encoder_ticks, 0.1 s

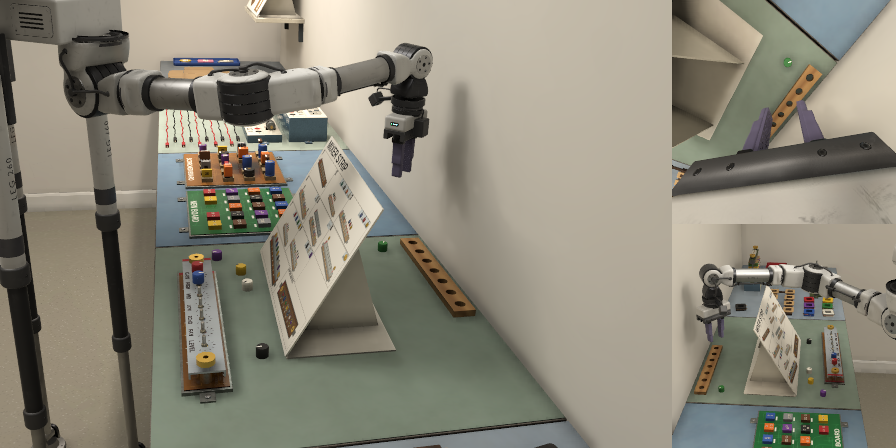R joints 16 95 -84 71 -87 97 -112, 824 210 207, -1 -1 -100, 21 98 -1, 36. Torso joints 673. Base. Camera 1119 -1194 670, -27 88 -39, 95 31 4
2229,3126,1087,2857,1057,3154,769,36,673,0,0,2048

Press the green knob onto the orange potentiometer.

2236,3081,1054,2877,1023,3107,667,36,673,0,0,2048
